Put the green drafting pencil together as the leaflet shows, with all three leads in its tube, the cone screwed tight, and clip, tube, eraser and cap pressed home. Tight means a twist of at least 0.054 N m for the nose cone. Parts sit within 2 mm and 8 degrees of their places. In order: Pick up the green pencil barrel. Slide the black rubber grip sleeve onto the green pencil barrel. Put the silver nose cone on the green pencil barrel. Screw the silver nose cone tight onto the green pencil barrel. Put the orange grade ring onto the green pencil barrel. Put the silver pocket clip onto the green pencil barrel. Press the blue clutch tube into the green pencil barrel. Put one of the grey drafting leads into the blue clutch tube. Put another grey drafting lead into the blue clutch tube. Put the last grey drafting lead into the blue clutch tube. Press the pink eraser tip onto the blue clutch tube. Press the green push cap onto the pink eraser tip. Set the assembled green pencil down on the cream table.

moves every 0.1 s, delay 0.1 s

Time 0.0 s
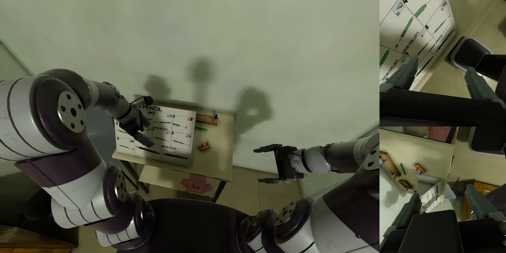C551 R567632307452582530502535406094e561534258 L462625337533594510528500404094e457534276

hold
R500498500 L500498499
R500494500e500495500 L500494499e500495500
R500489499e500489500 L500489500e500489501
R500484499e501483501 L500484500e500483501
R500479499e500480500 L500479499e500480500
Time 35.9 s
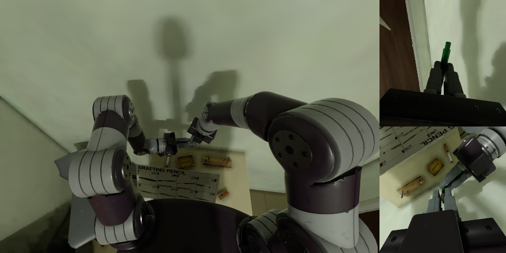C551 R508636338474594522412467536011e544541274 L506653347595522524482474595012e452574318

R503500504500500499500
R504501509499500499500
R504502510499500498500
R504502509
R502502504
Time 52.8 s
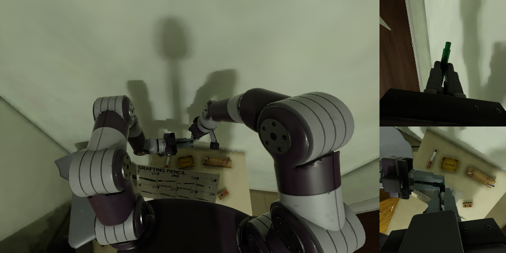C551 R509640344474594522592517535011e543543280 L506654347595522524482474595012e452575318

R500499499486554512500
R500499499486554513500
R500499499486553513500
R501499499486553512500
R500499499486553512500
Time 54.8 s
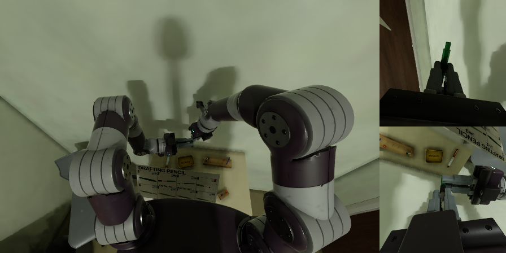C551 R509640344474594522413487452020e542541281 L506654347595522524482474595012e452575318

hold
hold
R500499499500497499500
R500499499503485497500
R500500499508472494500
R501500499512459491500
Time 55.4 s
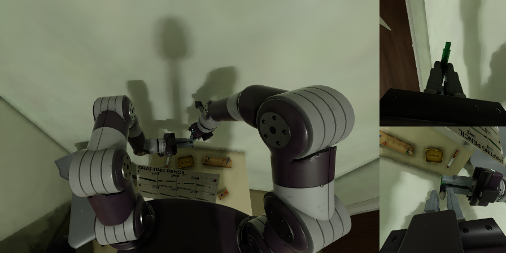C551 R509640344474594522421492439020e542542282 L506654347595522524482474595012e452575318

R501499498514451488500
R501499498514448488500
R500498499514447488500
R501499499514447488500
R501499499515446488500
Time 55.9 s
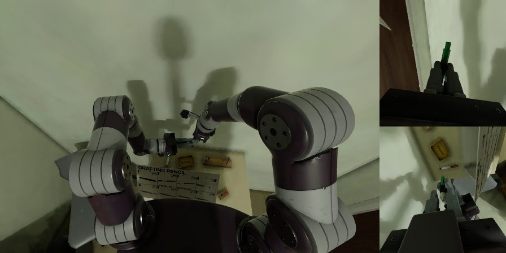C551 R509640344474594522501523403020e542542281 L506654347595522524482474595012e452575318

R501499499515446488500
R500499499515447487500
R500500499514447487500
R500499499514447488500
R501499499514447488500
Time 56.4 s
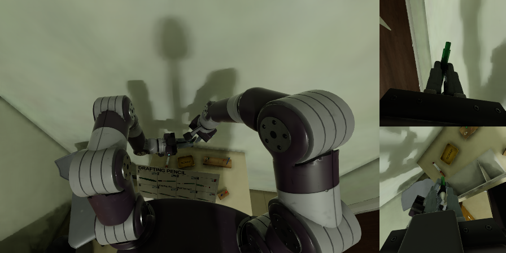C551 R509640344474594522585533459020e543543281 L506654347595522524482474595012e452575318

R501499498514447488500
R501499498514447488500
R501499499515447488500
R501499499515447488500
R500499499515447488500
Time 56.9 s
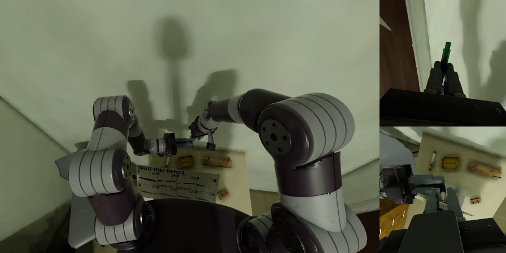C551 R509640344474594522582509556020e543544280 L506654347595522524482474595012e452575318

R500500499514447487500
R500499499515447487500
R501499498515447488500
R501499498514447488500
R501499499514447488500
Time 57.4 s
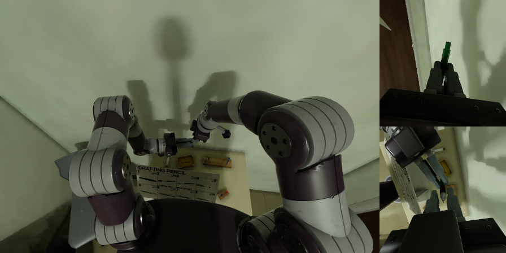C551 R509640344474594522497476597020e543545279 L506654347595522524482474595012e452575318

R501499499515447488500
R501500499515447488500
R500499499515448488500
R500499499513454489500
R501499498510464491500
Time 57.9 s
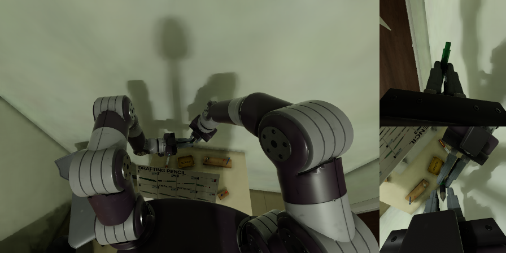C551 R509640344474594522416467542020e543546278 L506654347595522524482474595012e452575318

R501499499506479495500
R500499499502493499489
hold
hold
hold
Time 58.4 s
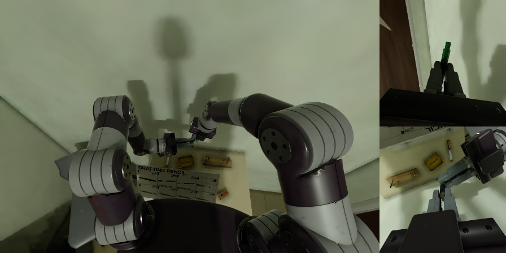C551 R509640344474594522406470516011e544546278 L506654347595522524482474595012e452575318

R501500498499502500497
R501500498496514503500
R501499499492529507500
R500499499489541510500
R500499499487549511500
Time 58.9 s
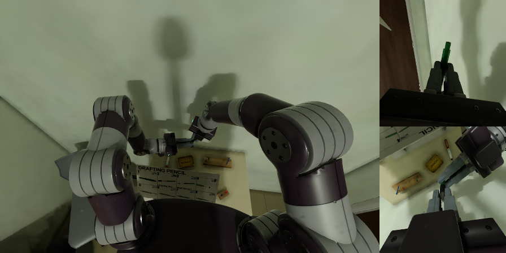C551 R509640344474594522417467545011e544546279 L506654347594522524482474595012e452575318

R500500499486553512500
R500500499486553512500
R501499499486553512500
R501499498485553513500
R500500498485553513500
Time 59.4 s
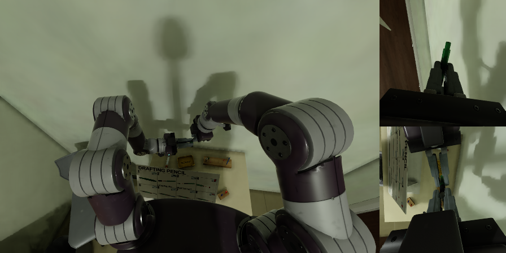C551 R509640344474594522500477597011e543545279 L506654347595522524482474595012e452575318

R500499499486553512500
R500499499486553512500
R500500499486553512500
R501500499485554513500
R501499499486554513500
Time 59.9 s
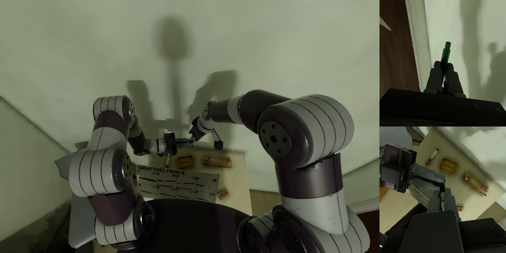C551 R509640344475594522584510553011e543544280 L506654347595522524482474595012e452575318

R501499499486553512500
R500499499486553512500
R500500499486553513500
R500500499486553513500
R501499499486553513500
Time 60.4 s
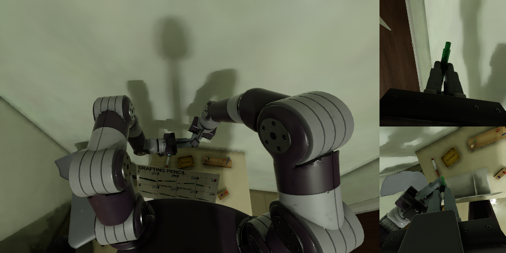C551 R509640344474594522583533455011e543543281 L506654347594522524482474595012e452575318

R501499499486553512500
R500499499486553512500
R500499499486553513500
R500500499486554513500
R501500499486554512500
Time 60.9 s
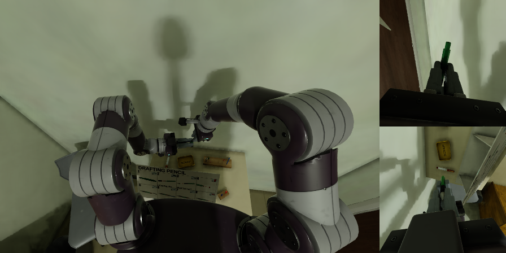C551 R509640344474594522498522403011e542542281 L506654347594522524482474595012e452575318

R501500499486553512500
R500499499486552512500
R500499499488546511500
R500500499491536508500
R501500499495521505500
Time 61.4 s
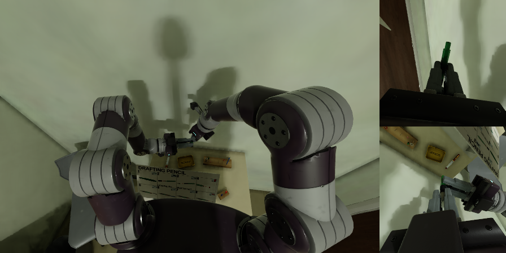C551 R509640344474594522419491442011e542542282 L506654347594522524482474595012e452575318

hold
hold
hold
R500499498500500500509
hold
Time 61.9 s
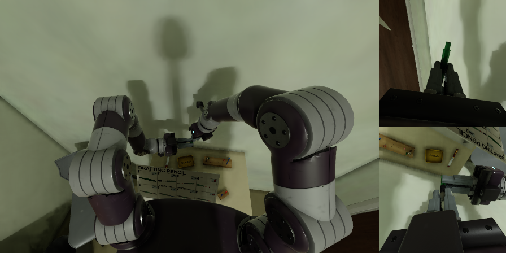C551 R509640344474594522413487452012e542542282 L506654347594522524482474595012e452575318

hold
hold
R501499499502492498500
R501499499506478495500
R500499499510465492500
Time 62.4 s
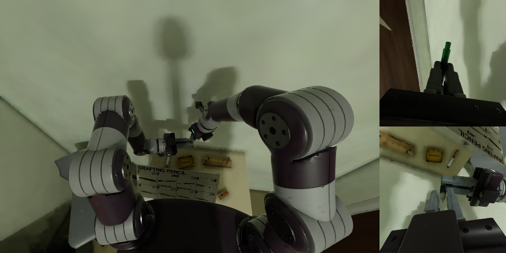C551 R509640344474594522421492440020e542542282 L506654347595522524482474595012e452575318

R500499499513454489500
R500499499514448488500
R501500498514447488500
R501499499514447488500
R501499499515447488500
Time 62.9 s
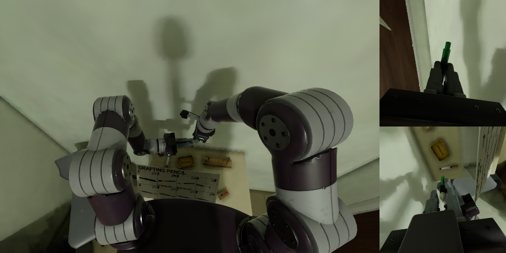C551 R509640344474594522502523403020e542542281 L506654347595522524482474595012e452575318

R500499499515447488500
R501499499514447488500
R501499499514447488500
R501500498514447488500
R500499499515447488500
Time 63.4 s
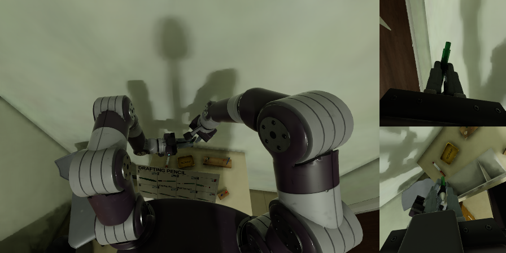C551 R509640344474594522585533458020e543543281 L506654347595522524482474595012e452575318

R500499499515446487500
R501499498514446487500
R501499498514447488500
R500499499514447488500
R500500499515447488500
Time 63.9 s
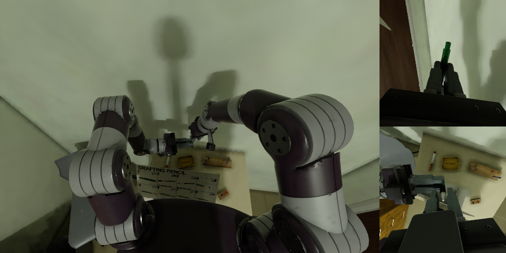C551 R509640344474594522582510556020e543544280 L506654347595522524482474595012e452575318

R501499499515447488500
R501499499515447487500
R501499498514447487500
R500499499514447488500
R501499499515447488500
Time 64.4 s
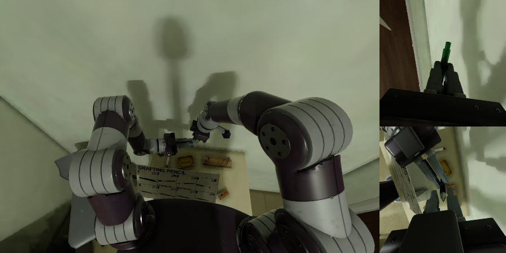C551 R509640344474594522497477597020e543545279 L506654347595522524482474595012e452575318

R501499499515447488500
R501499498515447488500
R500499499515447488500
R500500499513451488500
R500499499511458490500
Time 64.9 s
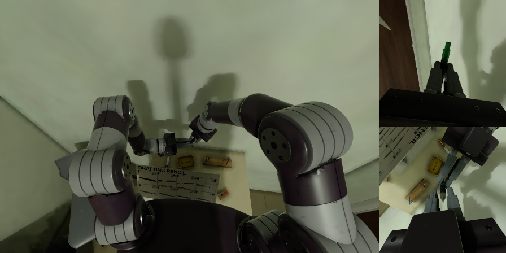C551 R509640344474594522416467542020e543546279 L506654347595522524482474595012e452575318

R501499499508471494500
R501499499504487497500
R501500498501497499488
hold
hold
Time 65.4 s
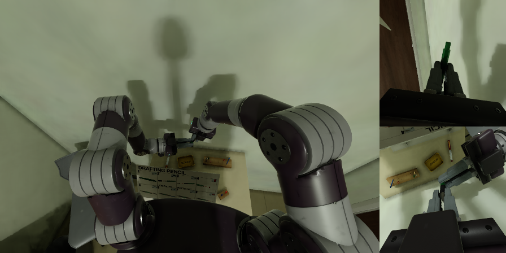C551 R509640344474594522406471516011e543547278 L506654347595522524482474595012e452575318

hold
R500499499498507502500
R500499499495520505500
R501499499492532507500
R501499499489541510500
